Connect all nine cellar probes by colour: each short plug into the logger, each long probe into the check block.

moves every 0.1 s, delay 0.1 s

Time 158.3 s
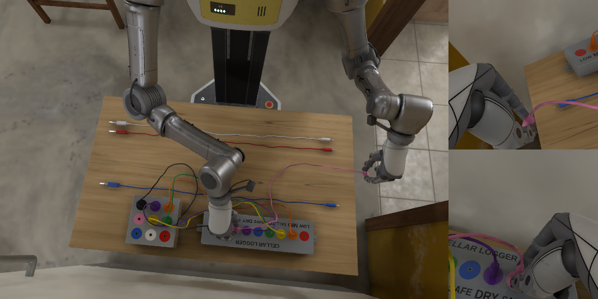C572 R508744267532594491472500404000t517539634i517563635m507547580r489543571e440714362 L608729306483598499493500600003t516463634i517436635m507452570r489454562e615728405

R499499501t505539479m500500497r500500497
R499502501t505539479m500500497r500500497
R498506501t505539479i508462478m500500497r500500497
R498509502t505538480m500500497r500500497
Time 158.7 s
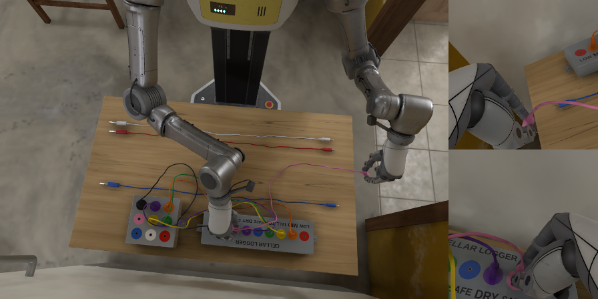C572 R508745267532594491472500404000t517541634i517562635m507547575r489544567e440714362 L608729306483598499493500600003t516463634i517436635m507452570r489454562e615728405

R497513502t505538480m500500497r500501497
R498515502t505538480i508462478m500500497r500501497
R498516502t505538479m500500497r500501497
R498513502t505538479m500500497r500501498
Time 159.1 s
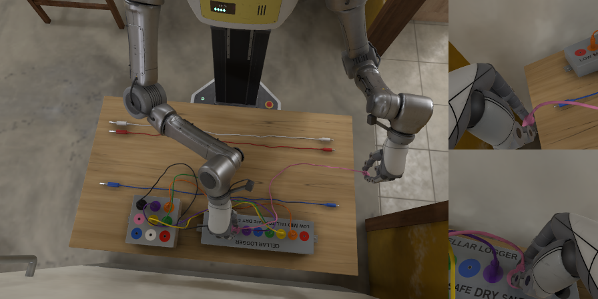C572 R508746268532594490473499404000t517541634i517562635m507548571r489544563e440715363 L608729307483598498493500600003t516463634i517436635m507452570r489454562e615728405

Rt505538479m500501497
Rt505538479r500502499
Rt505538480
R498511501t505538480
R498506500t505538479e499497497
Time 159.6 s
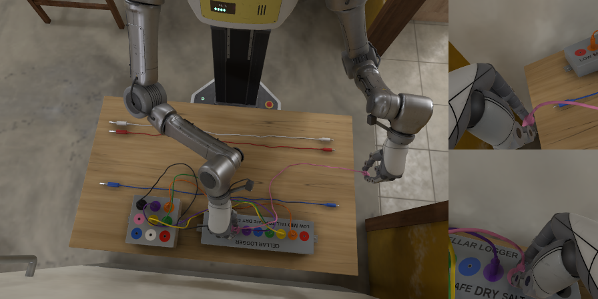C572 R508746268532594490473499404000t517541633i517562635m507549568r489547560e440715363 L608729307483598498493500600003t516463634i517436635m507452570r489454562e615728404

R499501500t505538479
R499498499t505538479
R499496500t505539479
R499496500t505539479
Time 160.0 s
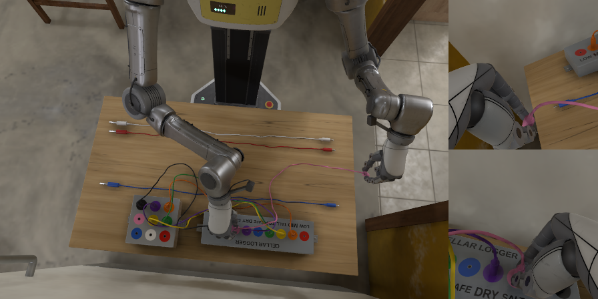C572 R508746267532594491473500404000t517540634i517562635m507549568r489547560e439714362 L608729306483598499493500600003t516463634i517436635m507452570r489454562e615728404

Rt505539479
Rt505540479
Rt505540479
Rt504531486i506471486
R499499500t501511496i502490496
R499501501t500500499i500501500
R499501501t500500499
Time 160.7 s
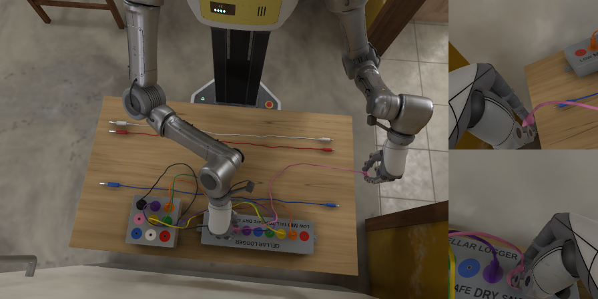C572 R508746267532594491473500404000t517539634i517562635m507549568r489547560e439714362 L608729306483598499493500600003t516463634i517436635m507452570r489454562e615728405

R499499501i500501500
R498490501t500500501
R497479501t500498500i500502500
R493470503t499495500i499505500m500499503r500499503
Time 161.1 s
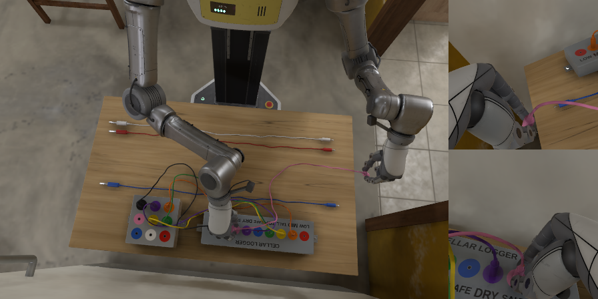C572 R508745267532594491472500404003t516537634i517564635m507549568r489547560e439714362 L608729306483598499493500600003t516463634i517436635m507452570r489454562e615728405

R488466505t499495500m500499505r500497506 L498498501
R479465508t499497500i499503500m500499508r500497507e481491495 L492496501
R471466511m500499507r500498507 L484493501
R462469513i500499500m499501504 L476491501500500501500
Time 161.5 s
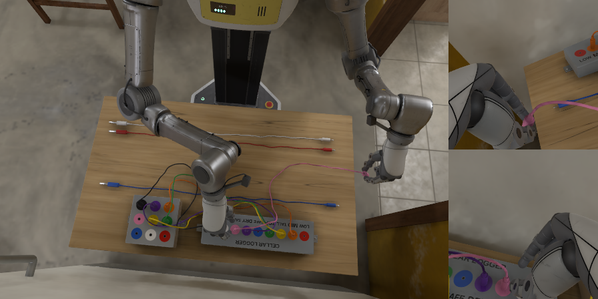C572 R503732269532594491472500404009t516533634i516569635m507547573r489544566e435711360 L607728306483598498493500600003t516463634i517436635m507452570r489454562e615728404

R457473516i500499500m499500502r500500503 L471489501500500502500
R454477517m500500502 L464487500500500504500
R453481518m500500502e463494513 L458485500499500505500
R453484518501499503500m500500502 L453484500499500507500t500493498
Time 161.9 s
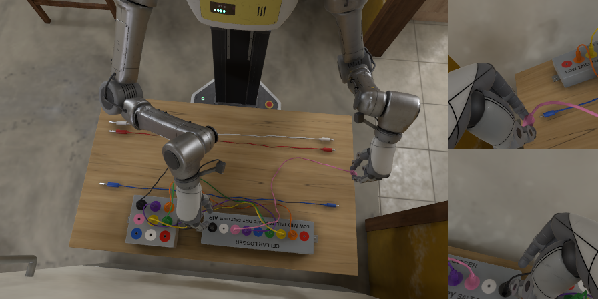C572 R486720275532594490472500404009t516533634i516569635m507547577r489543571e421710364 L595724306480598498493500600003t516463634i517436635m507452570r489454562e611730400

R453487518501499506500m500500502 L451484500500500507500t500491497i501507498
R456491517502498510500 L450484500500500507500t500490497i501509498m500500499r500500499
R459493516503497515500 L450485500500500507500t501489496i502510497
R461497516504497518500 L450486500499500507500t500488496i502512496m500500498
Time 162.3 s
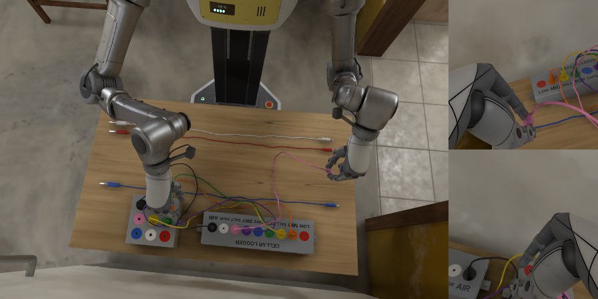C572 R467715282524597492474499403009t516533634i517569635m507547580r489543571e407706370 L575718306470596498493500600002t517462634i517435635m507452570r489454562e600732393

R461500516504497519500 L450487499499501507500t500487495i502513495e476501484
R461503516503497518500 L450488499499501507500t501487496e484499484
R462506516503497518500 L449488499500500507500t500487496r500499499e491497484
R463511516504497518500 L449489500500500507500t500487496e490497484
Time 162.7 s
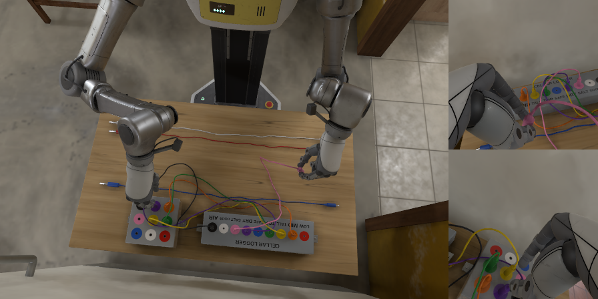C572 R449715289499600497479497402009t516533634i517568635m507547580r489543571e396699373 L553712306461592497493500600002t517462634i517436635m507452568r489454561e590733386

R464513515503497518500 L450490499499500508500t500486495e491496484
R465517515503497518500 L450491499499500508500t500486495e489497484
R466520515503497518500 L450491498499500508500t500486495e489495482
R467522514503497518500 L450493498499500507500t500487496e490494481
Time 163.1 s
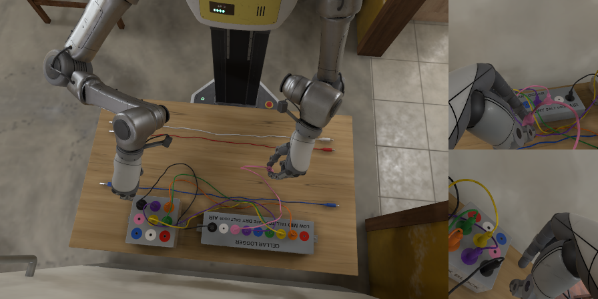C572 R433721296473596501484497401009t516533634i517568635m507547580r489543571e387695379 L530708305452588496492500600002t517462634i517436635m507452568r489453560e586731379

R469525514503497518500 L449493498499501507500t500487496e493492479
R472526513503497517500 L449494497500501506500t500487496e493489475
R475525511503498516500 L449495497500500504500t500487496e490487472
R478523510502498514500 L449495496t500487496e487484468
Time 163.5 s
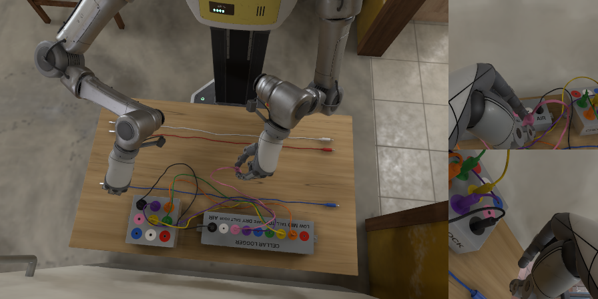C572 R418731301449586504489498401009t516533634i517568635m507547580r489543571e382693385 L508705304445583496493500600002t517462634i517436635m507452568r489453560e582728370

R482520509502498512500 L449495496t500487496e486481465
R487516507502498509500 L449496495t500487495e488475461
R491513505501499507500 L449496494t500487495e484473462
R495507503 L450497492t500487495i502513496e482470462
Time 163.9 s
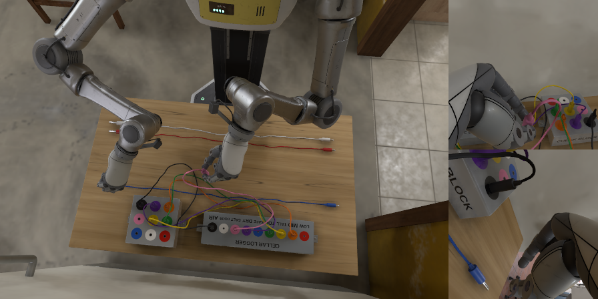C572 R409739305435576505492500400009t516533634i517568635m507547580r489543571e380693388 L485704302444583496493500600002t517462634i517436635m507452568r489453560e575720355

L449497491t500487496e482465460
L450497489t500487496e482459459
L451496486t500487496e478457463
L452496482t500487496e470465475
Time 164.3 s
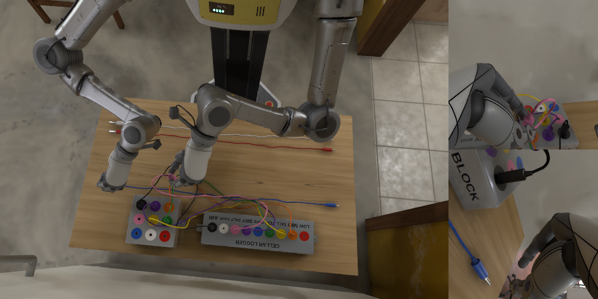C572 R407741305432574505492500400009t516533634i517568635m507547580r489543571e380694389 L463703299444583496493500600002t517462634i517436635m507452568r489453560e567705339

L454495478t500487496e463474486
L458497472t500487496e463479492
L464501467t500487496e467481495
L475513465t500487496e476488499
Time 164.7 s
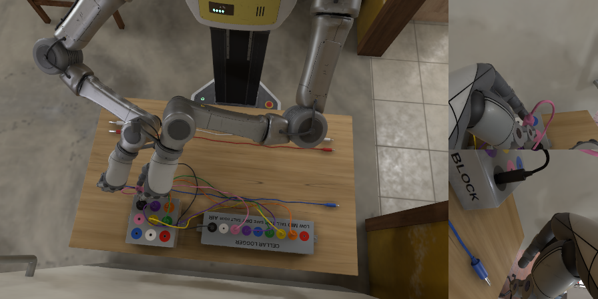C572 R407741305432574505492500400009t516533634i517568635m507547580r489543571e380694389 L443703289444583496493500600002t517462634i517436635m507452568r489453560e552692331

L485525467t500487496e483496503
L493534478t500487496e491505506
L498536489t500487495
L501534496t500487495
